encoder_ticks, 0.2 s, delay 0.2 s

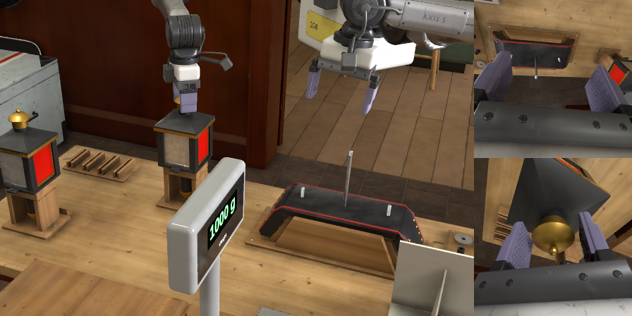R joints 92 12 -97 90 -89 83 -92, 512 27 1089, 1 0 -100, 17 98 0, 60. L joints 0 100 15 120 102 -90 -109, 384 455 1243, 15 -1 -99, 63 -77 10, 94. Torso joints 431. Base. Camera 1036 1287 1681, -41 -77 -48, -89 46 2
3092,2187,947,3075,1040,2997,1000,60,2048,3187,2215,3409,3212,1025,812,94,431,0,0,2048

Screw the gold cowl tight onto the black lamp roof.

3092,2187,947,3075,1040,2997,997,20,2048,3187,2215,3409,3212,1025,812,94,431,0,0,2048
